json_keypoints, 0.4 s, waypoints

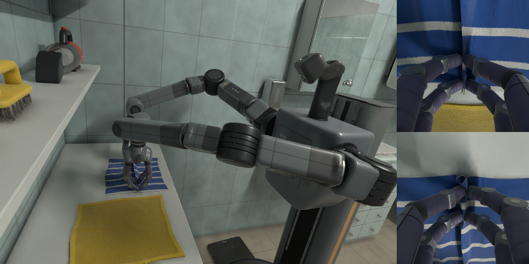R 625 -472 881, 0 0 -100, -100 0 0, 0, tips 22 -5 176, 22 13 176, -22 10 175, -22 -9 176. L 623 -258 881, 0 0 -100, -100 0 0, 0, tips 22 9 176, 22 -10 176, -22 -8 176, -22 12 176. Camera 690 588 1445, -32 -88 -35, -95 30 11
{"right": {"points": [625.0, -472.5, 1000.5, 634.8, -471.9, 880.5, 614.8, -471.9, 880.5], "thumb": [22.1, -5.1, 175.7], "index": [22.1, 13.1, 176.1], "middle": [-22.1, 9.5, 175.2], "ring": [-22.1, -8.6, 176.1]}, "left": {"points": [623.0, -257.9, 1000.8, 613.3, -258.0, 880.8, 633.3, -258.1, 880.8], "thumb": [22.1, 8.5, 176.0], "index": [22.1, -10.2, 176.0], "middle": [-22.1, -7.7, 176.4], "ring": [-22.1, 12.3, 176.4]}}

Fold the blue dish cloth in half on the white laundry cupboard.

{"right": {"points": [627.0, -474.2, 1010.3, 636.5, -473.7, 890.2, 616.5, -473.6, 890.3], "thumb": [22.0, 19.2, 161.2], "index": [22.1, -23.8, 154.4], "middle": [-22.1, -26.6, 154.2], "ring": [-22.1, 28.4, 154.2]}, "left": {"points": [625.8, -257.0, 1009.9, 615.9, -257.2, 889.9, 635.9, -257.3, 889.9], "thumb": [22.1, -17.1, 161.9], "index": [22.1, 25.8, 155.0], "middle": [-22.1, 28.3, 154.4], "ring": [-22.1, -23.7, 155.4]}}
